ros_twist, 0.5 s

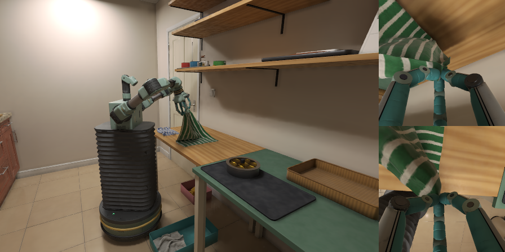R 485 -52 282, 25 8 -97, 19 -98 -3, 2, tips 0 -13 142, 7 -1 146, -7 -2 145. L 503 231 282, 42 1 -91, -41 90 -18, 2, tips 0 6 146, 10 -6 141, -6 -9 146. Base. Camera 632 -1552 546, -6 97 -24, 100 7 1

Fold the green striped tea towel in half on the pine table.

right_twist: {linear: {x: 0.024, y: -0.031, z: 0.043}, angular: {x: -0.09, y: -0.18, z: 0.41}}
right_gripper: {position: 0.017}
right_thumb: {thumb_x: 0.000, thumb_y: 0.000, thumb_z: 0.000}
right_index: {index_x: 0.000, index_y: 0.000, index_z: 0.000}
right_middle: {middle_x: 0.000, middle_y: 0.000, middle_z: 0.000}
left_twist: {linear: {x: -0.095, y: -0.043, z: 0.044}, angular: {x: -0.15, y: -0.04, z: 0.23}}
left_gripper: {position: 0.015}
left_thumb: {thumb_x: 0.000, thumb_y: 0.000, thumb_z: 0.000}
left_index: {index_x: 0.000, index_y: 0.000, index_z: 0.000}
left_middle: {middle_x: 0.000, middle_y: 0.000, middle_z: 0.000}
cmd_vel: {linear: {x: 0.000, y: 0.000}, angular: {z: 0.000}}
